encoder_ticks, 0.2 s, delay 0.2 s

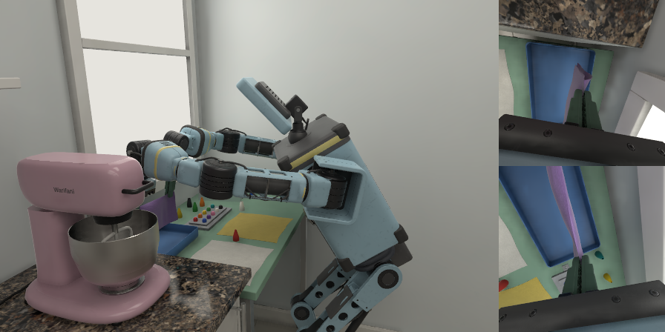R joints 132 6 -87 67 84 -97 -5, 616 -22 187, 23 -10 -97, 88 -41 25, 3. L joints 131 19 -89 57 93 -85 103, 694 144 188, 23 -10 -97, 88 -41 25, 3. Torso joints 363. Base. Camera 292 1292 609, 1 -97 -24, -100 0 -3
3545,2112,1057,2806,3007,946,1990,3,3543,2259,1030,2692,3103,1078,3225,3,363,0,0,2048

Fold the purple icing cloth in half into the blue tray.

3545,2106,1007,2777,2934,1020,1922,6,3517,2264,1035,2691,3054,1184,3264,6,364,0,0,2048
